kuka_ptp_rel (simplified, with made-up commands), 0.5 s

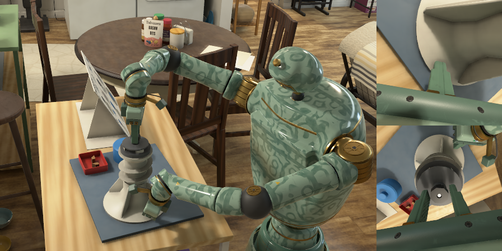R joints 127 44 -99 90 -115 121 37, 543 -256 287, 0 -1 -100, 55 84 0, 37. L joints 89 -5 -94 58 111 -67 31, 541 -155 37, 0 -45 -90, -74 -61 30, 0. Torso joints 234. Base. Camera 1144 952 1126, -48 -72 -51, -85 53 5

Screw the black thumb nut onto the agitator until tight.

R: PTP_REL {A1 3.79, A2 -0.58, A3 -5.63, A4 0.07, A5 5.17, A6 -4.22, A7 -62.28}
